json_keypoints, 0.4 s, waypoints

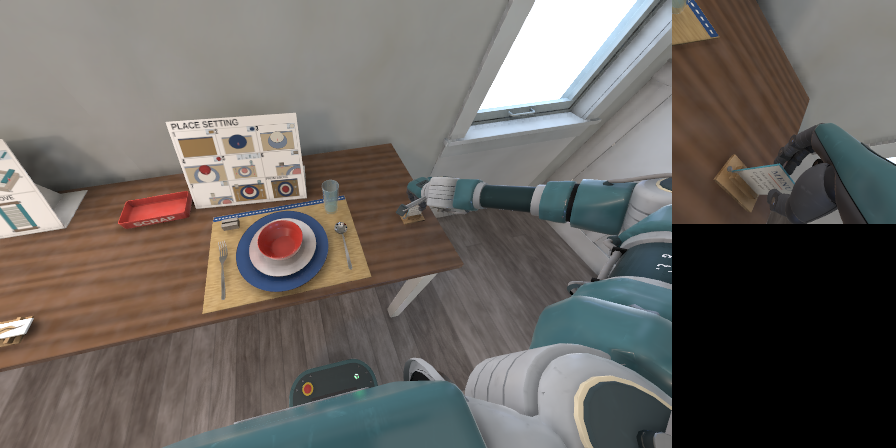R 549 -391 86, 7 -34 -94, 99 10 4, 24, tips 15 27 124, 24 67 126, 6 66 125, -10 40 66, -21 39 60. Base. Camera 124 -21 665, 56 -12 -82, -21 -98 0
{"arm": {"points": [539.8, -349.6, 198.7, 526.4, -392.9, 85.4, 570.7, -388.6, 87.3], "thumb": [15.0, 27.0, 124.2], "index": [23.7, 66.6, 125.6], "middle": [6.0, 66.3, 125.3], "ring": [-9.6, 40.3, 66.1], "little": [-21.5, 38.6, 59.6]}, "base": [0.0, 0.0, 0.000]}

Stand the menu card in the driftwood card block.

{"arm": {"points": [540.3, -350.4, 196.2, 531.1, -393.2, 83.0, 566.9, -389.8, 84.5], "thumb": [15.0, 32.0, 124.2], "index": [23.7, 60.6, 125.6], "middle": [6.0, 61.3, 125.3], "little": [-21.3, 38.6, 59.6]}, "base": [0.1, -0.2, 0.000]}
